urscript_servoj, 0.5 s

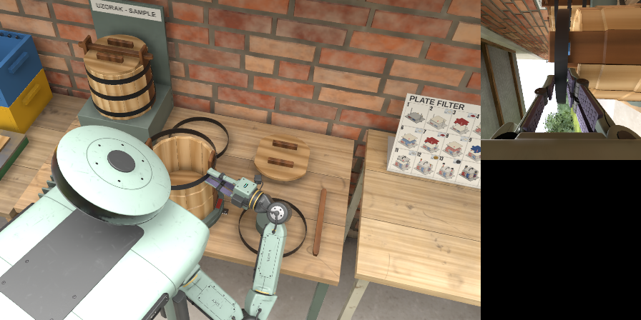R joints 93 47 -69 131 -37 74 41, 520 40 259, -2 100 4, 0 4 -100, 22. Torso joints 618. Base. Camera -245 -530 1423, 56 35 -75, 55 -83 3
servoj([1.6185, 0.8287, -1.2083, 2.2839, -0.6406, 1.2879, 0.7113])
rq_move(209)
set_torso([0.618])
set_base([0.000, 0.000, 0.0000])

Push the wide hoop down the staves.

servoj([1.7132, 0.8187, -1.2675, 2.3612, -0.7405, 1.2443, 0.7516])
rq_move(255)
